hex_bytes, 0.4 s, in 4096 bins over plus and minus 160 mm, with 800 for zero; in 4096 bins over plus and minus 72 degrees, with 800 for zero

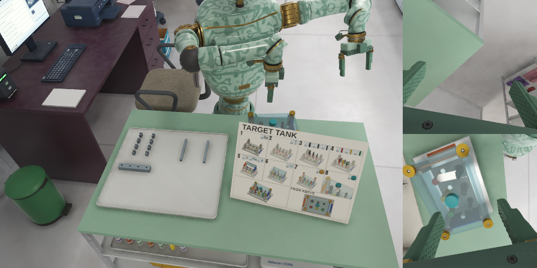R 207 826 976, 0 100 0, 15 0 99, 70. L 574 825 1088, 10 92 -37, 96 0 28, 110. Base. Camera 1056, -6 73 68, 100 8 0

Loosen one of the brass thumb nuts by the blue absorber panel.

6ED71D8C67FF802865A79800800800800800800000800800800
